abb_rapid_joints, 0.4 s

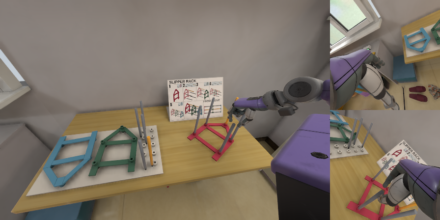R joints 82 129 -83 121 114 -30 -24, 274 -496 246, 4 1 -100, 100 8 4, 11, tips 15 28 125, 15 65 125, 6 44 74, -10 40 66. L joints -1 60 72 125 83 -105 7, 295 457 366, 0 0 -100, -100 0 0, 96, tips 15 12 123, 21 -106 124, 4 -106 125, -13 -107 122. Torso joints 469. Base. Head -34 38. Camera 140 -48 591, 65 -44 -62, -56 -83 0
T_ROB_R: MoveAbsJ [82.4,128.6,-82.9,121.0,113.6,-30.0,-23.7], vmax, fine, tool0;
T_ROB_R: g_MoveTo 11.4;
T_ROB_R: Set_thumb [14.6,27.8,124.5];
T_ROB_R: Set_index [15.3,64.5,125.0];
T_ROB_R: Set_middle [6.4,44.0,74.4];
T_ROB_R: Set_ring [-10.0,40.4,65.8];
T_ROB_L: MoveAbsJ [-1.4,60.5,71.8,125.2,83.1,-105.2,7.2], vmax, fine, tool0;
T_ROB_L: g_MoveTo 96.0;
T_ROB_L: Set_thumb [15.0,12.0,123.1];
T_ROB_L: Set_index [21.1,-105.7,124.2];
T_ROB_L: Set_middle [4.0,-106.2,125.3];
T_ROB_L: Set_ring [-12.6,-106.9,121.5];
Set_torso [469.5];
Set_base [0.0,0.0,0.0];
Set_head [-34.0,38.0];

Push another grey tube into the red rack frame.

T_ROB_R: MoveAbsJ [81.9,126.8,-86.5,120.4,111.9,-26.2,-23.9], vmax, fine, tool0;
T_ROB_R: g_MoveTo 12.0;
T_ROB_R: Set_index [15.1,64.9,125.0];
T_ROB_R: Set_middle [6.3,43.9,74.3];
T_ROB_R: Set_ring [-10.0,40.4,65.9];
Set_base [0.0,-0.2,0.0];
